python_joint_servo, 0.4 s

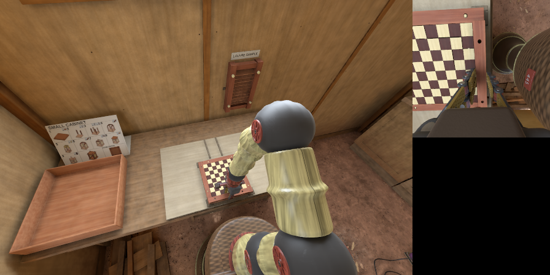R joints 2 -2 53 119 0 9 83, 338 -10 66, 0 0 -100, -100 -8 0, 26. Torso joints 303. Base. Camera 51 178 970, 62 -11 -77, -18 -98 0
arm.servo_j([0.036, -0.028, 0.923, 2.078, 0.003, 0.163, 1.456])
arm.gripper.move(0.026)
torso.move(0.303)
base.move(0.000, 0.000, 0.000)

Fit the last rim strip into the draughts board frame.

arm.servo_j([0.037, -0.016, 0.932, 2.069, 0.008, 0.150, 1.451])
arm.gripper.move(0.017)
